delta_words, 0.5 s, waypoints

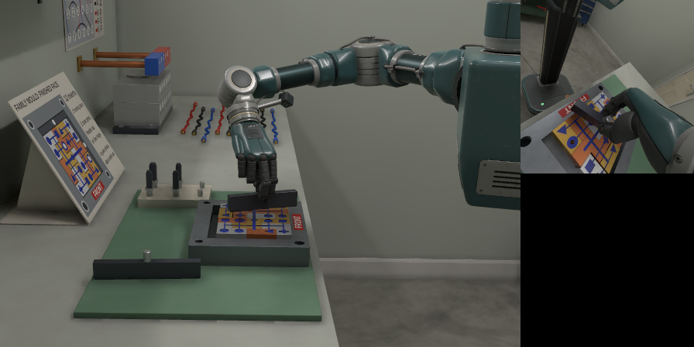R 12 422 1281, 2 100 -5, 34 -5 -94, 10, tips 16 34 125, 23 59 125, 7 58 126, -10 43 56, -22 41 51. Base. Camera 1382, 1 29 96, 100 -2 0

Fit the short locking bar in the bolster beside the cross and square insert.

R left 20 down 6 away 82 cw 18 close 10t503529488i498487495m498485493r500500500l501498502 B500499500
